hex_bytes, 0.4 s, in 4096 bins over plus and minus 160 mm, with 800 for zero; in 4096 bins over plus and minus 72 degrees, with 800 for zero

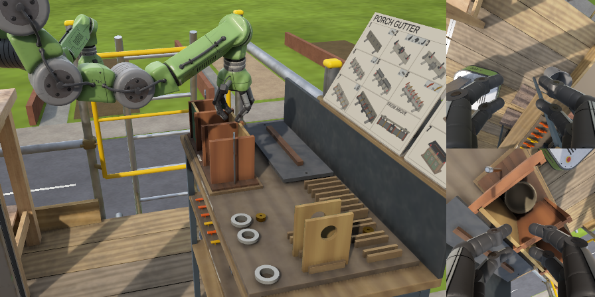R 19 471 1229, -3 98 20, -94 -9 33, 22, tips 18 -19 146, 18 19 147, -18 19 146, -18 -19 147. L -525 551 1722, 0 100 0, 75 0 66, 46, tips 18 31 146, 18 -31 147, -18 -31 147, -18 31 147. Base. Camera 685, -1 43 90, 100 2 0

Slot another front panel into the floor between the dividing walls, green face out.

B973D56E384F7F398AD3D800800800800800800800800800800800800800800800800800800A21800800800800800800800800800800800800800800800
